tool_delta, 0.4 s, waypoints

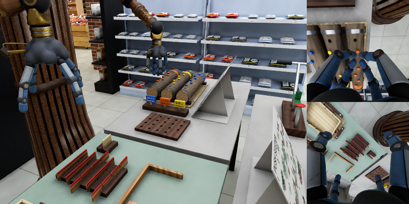R -326 281 707, 0 100 0, 48 0 87, 195, tips 0 -110 179, 109 0 179, 0 109 179, -109 0 179. L 15 459 1488, 0 100 0, -95 0 -31, 20, tips 0 20 179, 20 0 179, 0 -19 179, -19 0 179. Base. Camera 621, -1 41 91, 100 2 0

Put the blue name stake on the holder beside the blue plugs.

R500500500 L500500500500500500559t500542508i556500508m500457508r444500508 B500500500
